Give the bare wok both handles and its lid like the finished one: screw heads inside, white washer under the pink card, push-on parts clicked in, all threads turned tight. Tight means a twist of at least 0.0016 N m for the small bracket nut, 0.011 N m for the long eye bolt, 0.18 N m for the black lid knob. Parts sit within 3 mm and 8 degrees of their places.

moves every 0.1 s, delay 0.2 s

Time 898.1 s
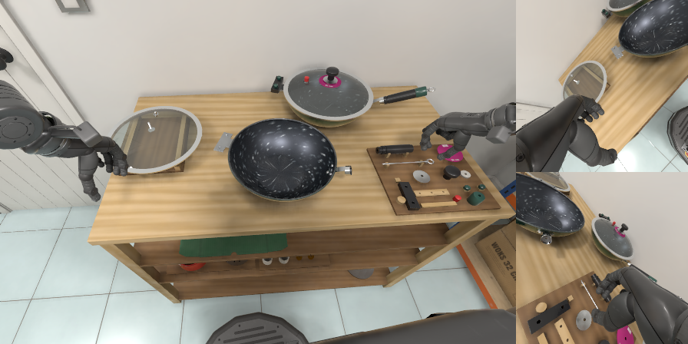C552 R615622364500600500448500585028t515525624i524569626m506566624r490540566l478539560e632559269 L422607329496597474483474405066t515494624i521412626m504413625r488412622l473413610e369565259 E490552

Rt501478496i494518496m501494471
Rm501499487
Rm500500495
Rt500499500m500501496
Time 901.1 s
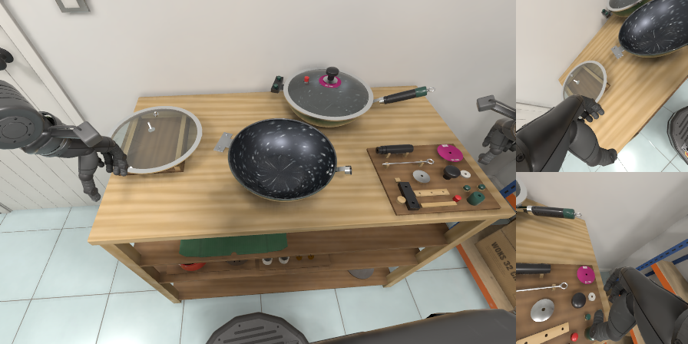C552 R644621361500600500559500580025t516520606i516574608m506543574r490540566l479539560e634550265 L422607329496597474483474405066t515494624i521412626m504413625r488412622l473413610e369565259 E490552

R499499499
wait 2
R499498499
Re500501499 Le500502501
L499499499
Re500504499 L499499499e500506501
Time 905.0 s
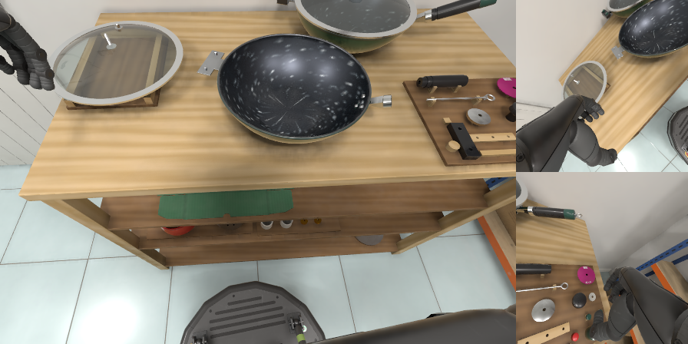C560 R647575344500600500560500580025t516520606i516574608m506543574r490540566l479539560e632522245 L426559311496597474483474405066t515494624i521412626m504413625r488412622l473413610e373548257 E490552

R524529512500503499500
R524529512500504500500
R520528509501504500500
R515527507
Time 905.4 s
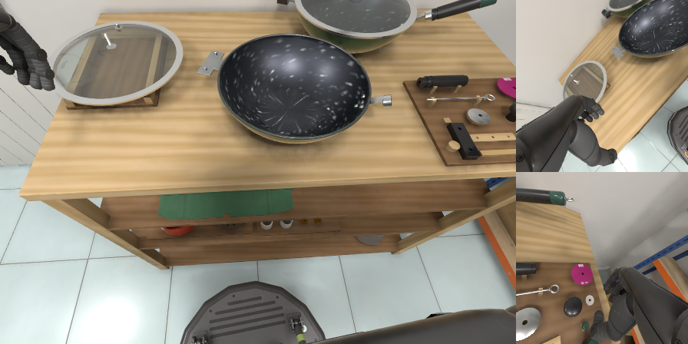C560 R656585348500600500563500578025t516519606i516574608m506543574r490540566l479539560e634530250 L426559311496597474483474405066t515494624i521412626m504413625r488412622l473413610e373548257 E490552

R508521504500501499500
R502515501
hold
R499501499
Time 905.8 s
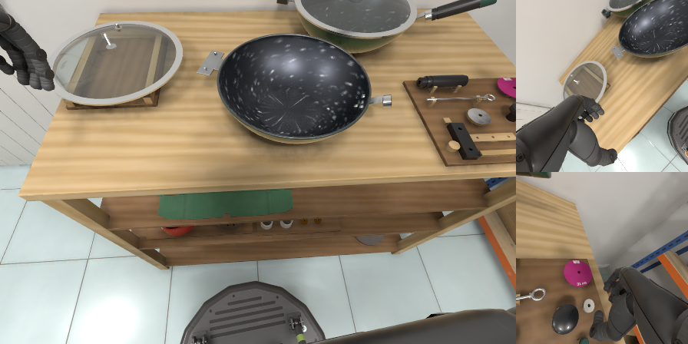C560 R663597351500600500566500575025t516519606i516574608m506543574r490540566l479539560e635540255 L426559311496597474483474405066t515494624i521412626m504413625r488412622l473413610e373548257 E490552

hold
R499499499
hold
hold
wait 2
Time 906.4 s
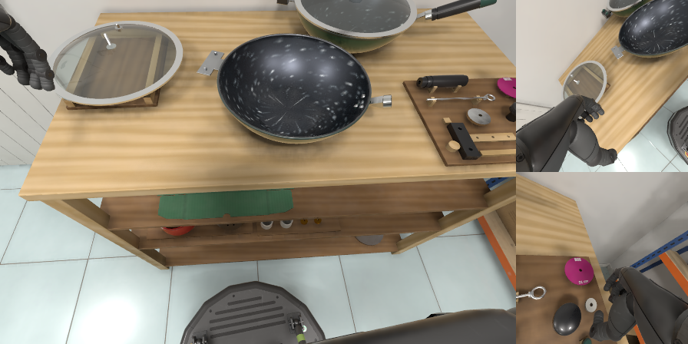C560 R663599351500600500566500575025t516519606i516574608m506543574r490540566l479539560e635541255 L426559311496597474483474405066t515494624i521412626m504413625r488412622l473413610e373548257 E490552

hold
R499503499
R499508499
R499514499
R499516499
R499514499
R499511499
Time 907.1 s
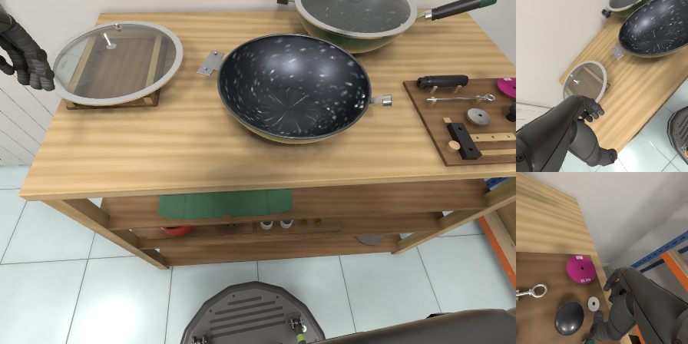C560 R663602351500600500566500575025t516519606i516574608m506543574r490540566l479539560e635542255 L426559311496597474483474405066t515494624i521412626m504413625r488412622l473413610e373548257 E490552

R499507499
R499504499501500500500
R499501500
hold
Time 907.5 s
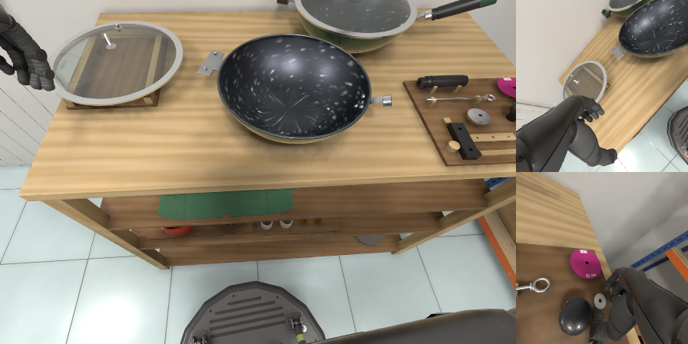C560 R662608351500600500566500575025t516519606i516574608m506543574r490540566l479539560e635544256 L426559311496597474483474405066t515494624i521412626m504413625r488412622l473413610e373548257 E490552

hold
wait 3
Rt501504500i501495500
hold
Ri500495500
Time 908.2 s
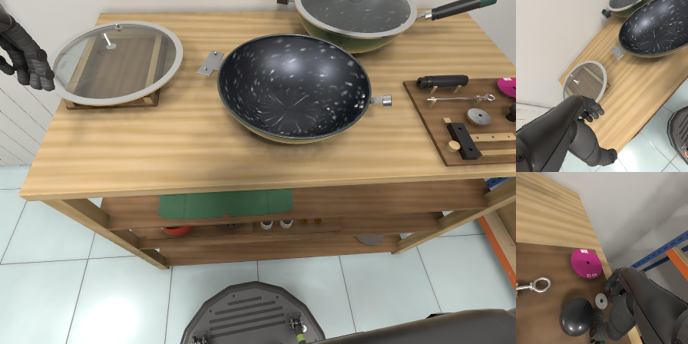C560 R662608351500600500566500575025t516519606i516574608m506543574r490540566l479539560e635544256 L426559311496597474483474405066t515494624i521412626m504413625r488412622l473413610e373548257 E490552

Rt500503500i500495500
Ri500495500
Rt500502500i501495500
Rt501503500i501495500
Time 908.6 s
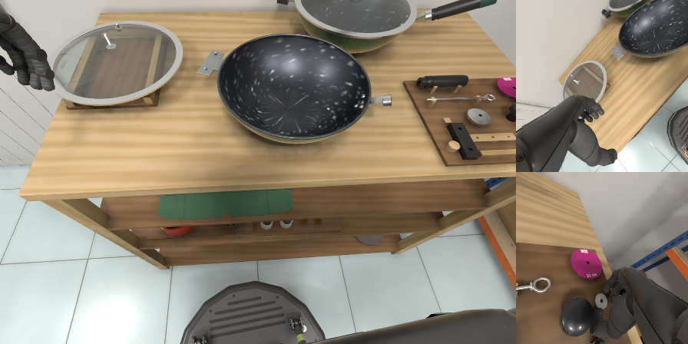C560 R662608351500600500566500575017t517524606i517568608m506543574r490540566l479539560e635544256 L426559311496597474483474405066t515494624i521412626m504413625r488412622l473413610e373548257 E490552

Rt501504500i501495500
R499499499t500501499i500498499l500500499
R499500499t500503498i500496497m500500497r500500497l500500497
Rl501500497
